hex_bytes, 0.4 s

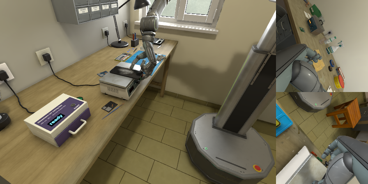R 10 374 674, -64 74 -22, 74 51 -44, 46, tips 16 11 148, 18 97 150, 7 52 88, -12 48 79, -25 47 71. L 781 232 -50, -86 3 -50, -49 -27 83, 114, tips 18 13 147, 25 -124 148, 5 -124 149, -15 -125 145, -33 -123 122. Camera 456, 1 60 80, 100 -2 0

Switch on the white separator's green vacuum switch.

7FE7D0806800800800A497D77A07FC8017A57FD8008008008008008008008008007FF802805800800800000800800800800800800800800800800800800800800800
